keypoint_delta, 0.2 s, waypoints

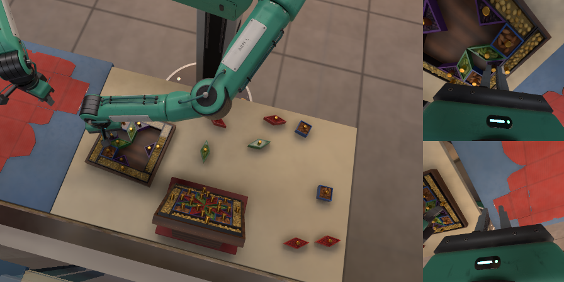R -515 987 487, 0 100 0, -91 0 42, 24. L -310 1085 405, 1 100 0, -99 1 -14, 12. Base. Camera 1139, 5 94 33, 100 -5 0

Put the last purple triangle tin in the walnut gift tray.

R500500500 L500500500488500499511499502 B500500500
